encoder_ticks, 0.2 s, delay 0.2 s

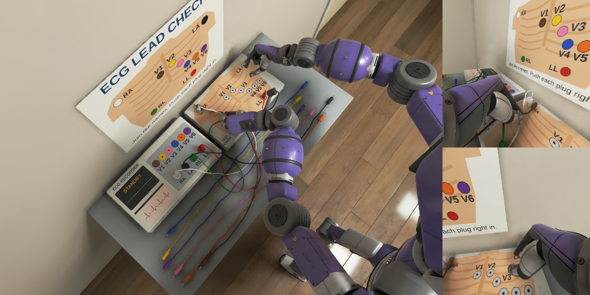R joints 93 44 -80 64 73 -30 57, 707 -249 106, 22 53 -82, 93 -38 0, 11, tips 15 29 124, 15 66 126, 7 43 74, -10 40 66. L joints 80 -13 -68 49 -13 -88 140, 663 -66 93, 66 -13 -74, -34 -93 -14, 0, tips 15 -39 125, 16 -53 126, 6 -44 67, -10 -40 60. Torso joints 451. Base. Camera 401 243 1054, 20 -21 -96, -75 -66 -1
3108,2553,1134,2772,2879,1705,2699,11,15,29,124,15,66,126,7,43,74,-10,40,66,2958,1899,1272,2610,1896,1050,3645,0,15,-39,125,16,-53,126,6,-44,67,-10,-40,60,451,0,0,2048

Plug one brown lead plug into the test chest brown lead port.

3110,2554,1134,2775,2877,1704,2701,11,15,28,124,15,66,126,6,43,73,-10,41,65,2976,1930,1226,2667,1951,1047,3654,0,16,-55,120,18,-38,120,6,-45,63,-10,-41,57,450,0,0,2048
